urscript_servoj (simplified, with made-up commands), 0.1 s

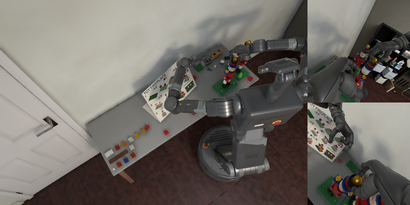R joints 94 33 -88 117 68 -67 49, 421 -7 368, 1 0 -100, 77 64 1, 37, tips 15 21 125, 24 72 126, 6 72 125, -10 40 62, -21 40 55. L joints 37 54 -34 98 123 -63 9, 412 157 352, -48 -76 -44, -85 53 0, 42, tips 15 -8 124, 15 -86 125, 6 -43 74, -10 -40 66, -22 -39 60. Torso joints 384. Base. Camera -483 598 1684, 46 0 -89, -15 -99 -8
right: servoj([1.6475, 0.5740, -1.5300, 2.0348, 1.1808, -1.1609, 0.8573])
right: rq_move(157)
right: set_thumb([0.015, 0.021, 0.125])
right: set_index([0.024, 0.072, 0.126])
right: set_middle([0.006, 0.072, 0.125])
right: set_ring([-0.010, 0.040, 0.062])
right: set_little([-0.021, 0.040, 0.055])
left: servoj([0.6442, 0.9482, -0.5943, 1.7132, 2.1440, -1.1044, 0.1546])
left: rq_move(144)
left: set_thumb([0.015, -0.008, 0.124])
left: set_index([0.015, -0.086, 0.125])
left: set_middle([0.006, -0.043, 0.074])
left: set_ring([-0.010, -0.040, 0.066])
left: set_little([-0.022, -0.039, 0.060])
set_torso([0.384])
set_base([0.000, 0.000, 0.0000])

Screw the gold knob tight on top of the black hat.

right: servoj([1.6212, 0.6104, -1.5069, 1.9199, 1.4925, -1.0055, 0.2339])
right: rq_move(159)
right: set_index([0.024, 0.072, 0.125])
right: set_ring([-0.010, 0.040, 0.064])
right: set_little([-0.021, 0.040, 0.056])
left: servoj([0.5973, 0.8660, -0.6010, 1.6978, 2.1550, -0.9936, 0.1981])
left: rq_move(143)
left: set_thumb([0.015, -0.007, 0.124])
left: set_middle([0.006, -0.043, 0.073])
